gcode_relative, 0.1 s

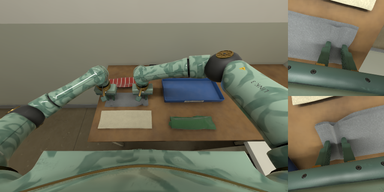R 456 6 15, 0 -2 -100, -1 100 -2, 25. L 453 213 15, -1 2 -100, 0 100 2, 25. Base. Head 0 58. Camera 139 0 546, 53 0 -85, 0 -100 0

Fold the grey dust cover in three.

T1 G91 G1 X-0.6 Y1.4 Z0.0 A0.0 B0.0 C0.0 S18.2
T2 G91 G1 X-0.8 Y-1.2 Z0.0 A0.0 B0.0 C0.0 S18.7
